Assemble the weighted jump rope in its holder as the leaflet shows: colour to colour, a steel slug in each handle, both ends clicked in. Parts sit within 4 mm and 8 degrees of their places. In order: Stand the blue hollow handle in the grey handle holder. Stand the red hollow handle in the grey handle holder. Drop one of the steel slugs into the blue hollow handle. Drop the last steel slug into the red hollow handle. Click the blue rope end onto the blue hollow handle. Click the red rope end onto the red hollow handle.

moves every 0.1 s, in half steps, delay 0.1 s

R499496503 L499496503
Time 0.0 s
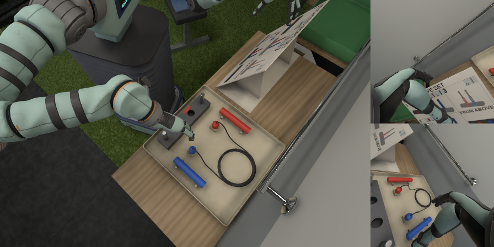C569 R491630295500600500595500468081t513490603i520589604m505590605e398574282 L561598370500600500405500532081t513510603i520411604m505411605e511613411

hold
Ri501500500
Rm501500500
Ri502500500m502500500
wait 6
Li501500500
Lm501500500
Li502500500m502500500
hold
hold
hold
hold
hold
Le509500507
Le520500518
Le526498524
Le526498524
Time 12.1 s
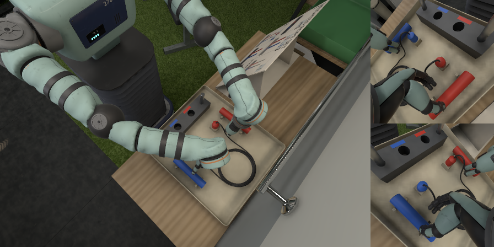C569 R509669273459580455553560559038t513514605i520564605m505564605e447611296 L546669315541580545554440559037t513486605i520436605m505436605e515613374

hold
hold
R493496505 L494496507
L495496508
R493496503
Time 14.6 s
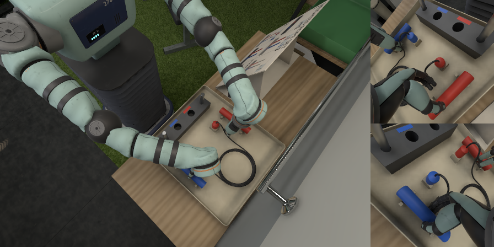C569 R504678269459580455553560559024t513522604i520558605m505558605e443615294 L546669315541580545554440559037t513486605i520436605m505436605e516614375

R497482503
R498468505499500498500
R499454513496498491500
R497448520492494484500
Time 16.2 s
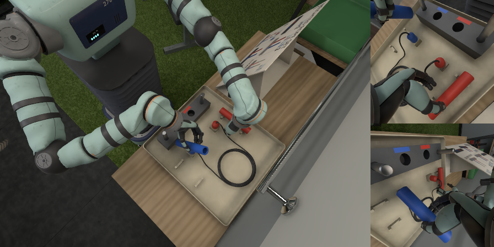C569 R504647291531564429573532560024t513522604i520558605m505558605e411622275 L546669315541580545554440559037t513486605i520436605m505436605e516614375

R489480545485488467500
R487484546485488467500
R484490542486488469500
R479496540486488469500
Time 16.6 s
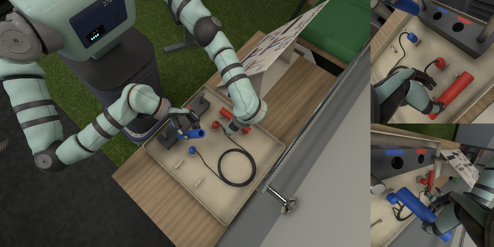C569 R502644300550546427574520564024t512522604i520558605m505558605e404630277 L546669315541580545554440559037t513486605i520436605m505436605e516614375

R472504539485490467500
R467510536485490467500
R465514537485488467500
R464516535485488467500t501508499e438536524
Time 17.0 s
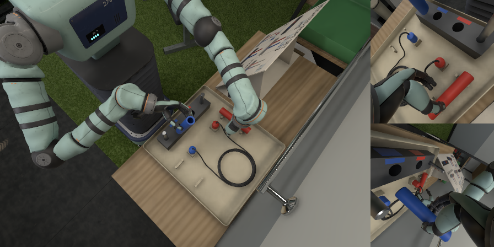C569 R496645308565524428572509568024t512522604i520558605m505558605e392641282 L546669315541580545554440559037t513486605i520436605m505436605e516614375

R466514534486490469500e441532525
R467514532485490472500
R475512525490492478500
R485508517493494488500
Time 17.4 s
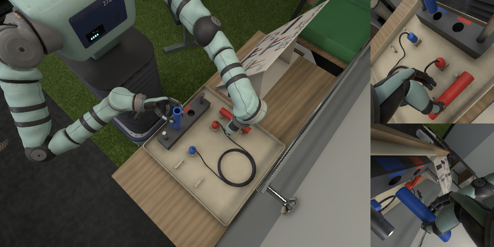C569 R489647314573503432568500573024t513522605i520558605m505558605e380647288 L546669315541580545554440559037t513486605i520436605m505436605e515614375

hold
R499500503
R499498503499500498500
hold
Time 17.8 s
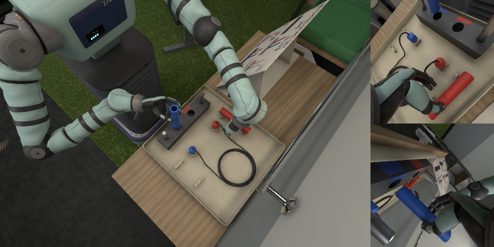C569 R488648315574500433567500574024t513522605i520558605m505558605e379648289 L546669315541580545554440559037t513486605i520436605m505436605e515614375

hold
hold
hold
R503498501
R504498500
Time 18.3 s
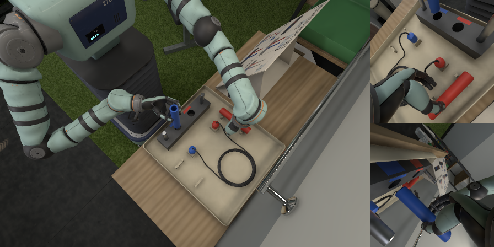C569 R488648315574500433567500574024t513522605i520558605m505558605e379648289 L546669315541580545554440559037t513486605i520436605m505436605e515614375

hold
hold
R499500503501500502500t502508498 L500502506
R501502502 L504508509
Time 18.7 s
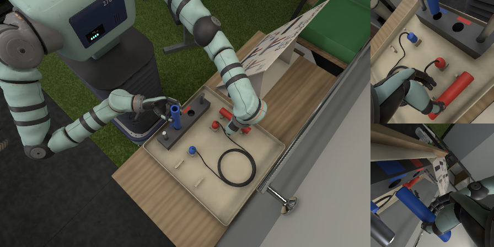C569 R489648315574500433567500574024t513522605i520558605m505558605e379648289 L546669315541580545554440559037t513486605i520436605m505436605e515614375

R501506502503500503500 L508516514
R501508502505500502500 L512522519
R499512503 L514524520
R499518503501500502500 L511522517t500497500i500502500m500502500
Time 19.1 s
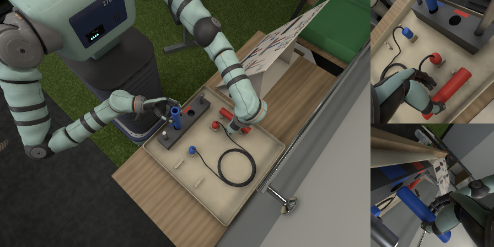C569 R489650315574503433567499574024t514522604i520558605m505558605e379648289 L549674318540580545554440559037t513486605i520436605m505436605e516615376

R499522503 L508516514t500495500i500504500m500504500
R499524503 L504508511t500495500i500504500m500504500
R498530501 Lt500495500i500504500m500504500
R499530503t500506499i500497500 Lt500495500i500504500m500504500
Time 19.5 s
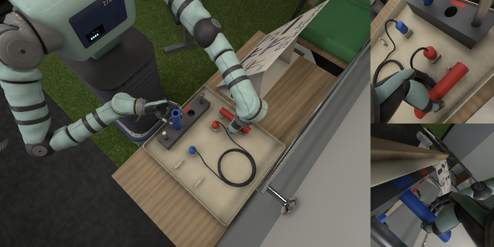C569 R489657315574504433567499574024t514522604i520558605m505558605e377651292 L551678320540580545554440559028t513481605i520440605m505440605e516617377

R501522502t500502500i500499500m500499500 Lt500495500i500504500m500504500
R501514502t500499500i500501500m500501500 Lt499500500i500499500m500499500
Rt500499500m500502500 Lt500496499i500501500m500501500
R499498503t500498500i500502500m500502500 Lt500491498i500503499m500503499
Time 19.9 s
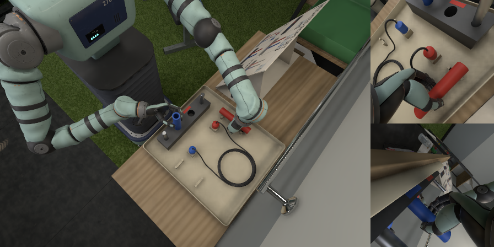C569 R489661315574504433567499574026t513520605i520559605m505559605e376653294 L551678320541580545554440559026t513480605i520441605m505441605e516617377

Rt500498500i500503500m500503500 Lt501492498
Rt500494500i500505500m500505500 Lt501492498i499505499m500505499
R498492501503500503500m500504500
R500484500508502505500 L497494503
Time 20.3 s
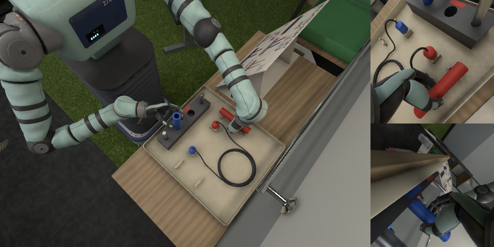C569 R489661315574505433567499574036t513516605i520563605m506564605e376652294 L551678320541580545554440559023t513478604i520442605m506442605e516617377

R501472502515504511500 L497482503
R501464502522504517500t499499500 L494468502497500499500
R501460502525502520500 L487456501492502495500
R501458502528504522500e537466462 L481450501484506491500
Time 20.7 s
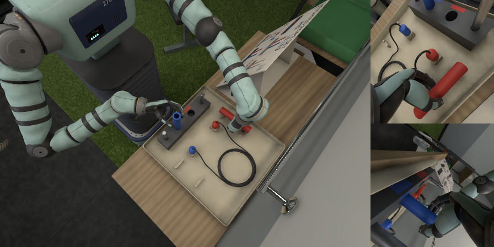C569 R489655315570524433569496572038t513514605i520564605m505564605e381648289 L550672319543580542553440560023t513478604i520442605m506442605e519618381

R501456502528504522500e540466465 L477450502478508487500
R501456502528504522500 L473454502473510485500
R501456502528504522500 L468456501470512484500
R500458500528504523500 L468454501470512484500
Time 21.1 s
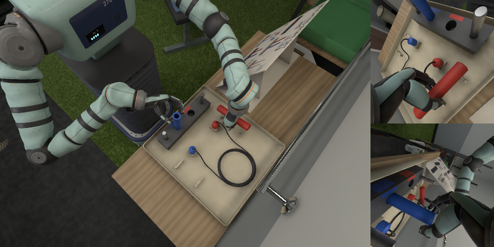C569 R489647315563548439573493568038t512514605i520564605m505564605e389641282 L544662318554581522552447567023t514478604i520442605m506442605e526624394

R497462497528504523500 L468456501470510484500
R495468493528504522500t500504500i500497500m500498500 L468460501468510484500
R491478488528504522500t500506500i500495500m500496500 L465464503470512484500
R487486483528504523500t500506500i500495500m500496500 L460466502470512484500
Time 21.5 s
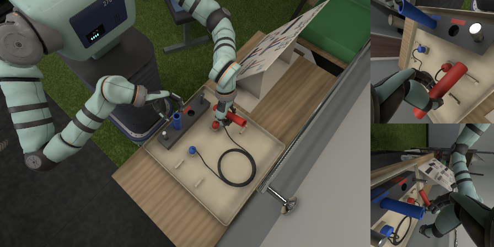C569 R488641313551570449576491565033t512516605i520562605m505563605e394632277 L537654317566576498551457574023t514478604i520442605m506442605e529628403

R483492479528504523500i500496500m500496500 L458470503470510484500
R480498476528504522500t501504499i499498500m500499500 L455474505470510484500
R479502474528504522500t500501500i500499500m500499500 L455476505470512484500
R479504474528504522500m500499500 L455476506470512484500t499493498i500504499m500504498
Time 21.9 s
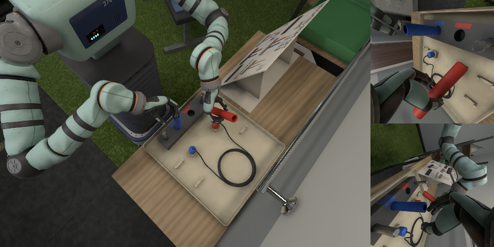C569 R484642308537586465579491561025t513521604i520558605m505560605e390623272 L528648317573564476553468579023t514478604i520442605m506442605e527634410

R482506475529504521500 L455478506470512484500
R485512478528504522500 L454482509469512482500
R488518481528504523500 L456488515468512482500
R491522486528504522500 L458496520468512482500
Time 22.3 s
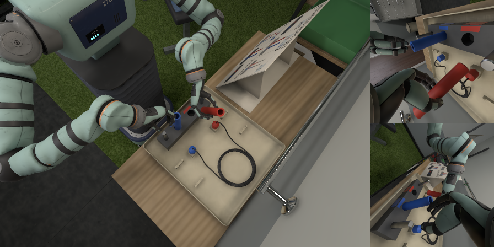C569 R480644304523596481582492557026t513520605i520558605m505559605e387619270 L520644318577548459556478580023t513478604i520443605m506443605e525640416

R495526491525502520500 L461504526470510484500
R497526493524502519500 L460508530470510484500
R499518496518502514500 L461512532469512482500
R497510499510502509500 L462514534469512482500
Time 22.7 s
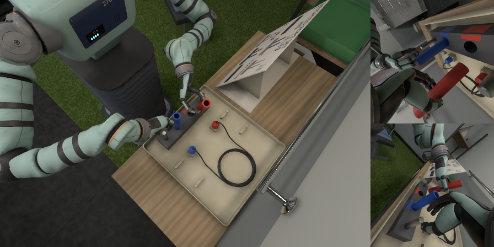C569 R479651302507600501584493554026t513520605i520558605m505559605e387619270 L510645324578524442562491578023t513478604i520443605m506443605e518650431

R498504501504502505500 L464514533469510482500
L467514530472510483500
L474512523479508489500
L484508515486506492500
